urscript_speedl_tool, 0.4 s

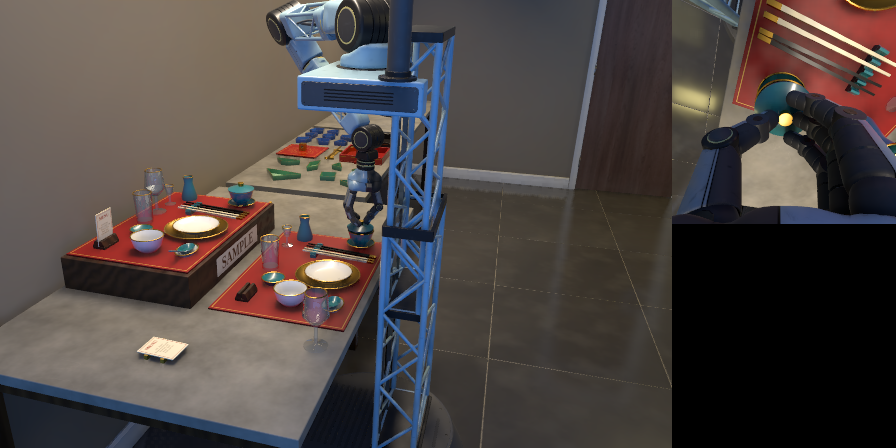R 99 717 1881, -4 100 0, -100 -4 -6, 16, tips 0 -19 176, 30 11 177, 0 21 179, -30 11 176. Base. Camera 826, 1 37 93, 100 -2 0

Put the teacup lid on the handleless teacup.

speedl(in_tool([-0.001, -0.002, 0.019, 0.01, 0.00, 0.00]), a=5)
rq_move(252)
set_thumb([0.000, 0.005, -0.004])
set_index([0.000, -0.004, 0.000])
set_middle([0.000, 0.004, 0.002])
set_ring([0.000, 0.000, 0.000])
set_base([0.000, 0.000, 0.000])
